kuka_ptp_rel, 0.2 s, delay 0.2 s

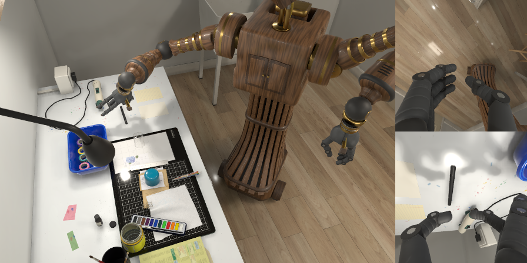R joints 6 64 98 39 -106 29, 437 -645 95, -8 -43 -90, 89 -44 13, 30, tips 0 -25 129, 23 99 132, 0 23 131, -23 103 129. L joints -12 140 121 131 -56 114, 435 369 272, 0 0 -100, 0 -100 0, 17, tips 0 17 142, 23 -18 145, 0 -18 145, -23 -18 145. Torso joints 655. Camera 1333 264 1186, -61 -32 -73, -46 89 0

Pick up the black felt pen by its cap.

R: PTP_REL {A1 -5.63, A2 5.86, A3 -2.03, A4 7.15, A5 4.44, A6 4.29}
R: GRIP(30.1)
L: PTP_REL {A1 0.63, A2 -0.85, A3 0.43, A4 -0.85, A5 -0.54, A6 0.65}
L: GRIP(29.6)
